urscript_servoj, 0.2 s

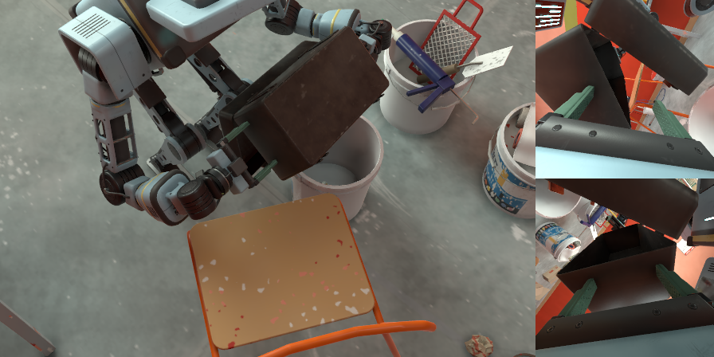R joints 60 21 -4 116 106 -84 -15, 479 -108 721, -6 99 -9, -82 0 58, 104. L joints 36 17 29 97 -62 104 -169, 419 296 587, 17 -98 13, 1 -13 -99, 103. Torso joints 132. Camera 1070 -650 1975, -35 34 -87, 71 71 -1
servoj([1.0427, 0.3735, -0.0663, 2.0194, 1.8547, -1.4633, -0.2659]) # right
rq_move(13) # right
servoj([0.6245, 0.2890, 0.4977, 1.7012, -1.0780, 1.8089, -2.9436]) # left
rq_move(16) # left
set_torso([0.132])

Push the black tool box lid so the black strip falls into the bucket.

servoj([1.0558, 0.3524, -0.0935, 2.0701, 1.8244, -1.4446, -0.2880]) # right
rq_move(12) # right
servoj([0.6100, 0.3016, 0.4818, 1.8220, -1.1419, 1.7708, -2.9123]) # left
rq_move(12) # left
